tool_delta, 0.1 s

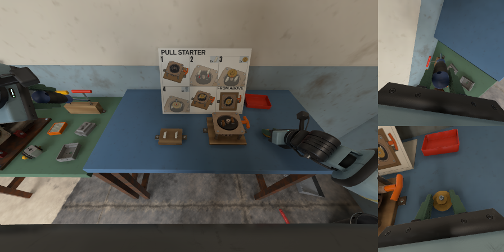R 368 454 352, -4 64 76, 100 0 5, 40. L -383 217 285, -11 65 75, 12 76 -64, 33. Base. Head 0 50. Camera 473, 0 76 64, 100 0 0

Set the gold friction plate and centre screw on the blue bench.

R503500498 L500500500500500500491 B500500500
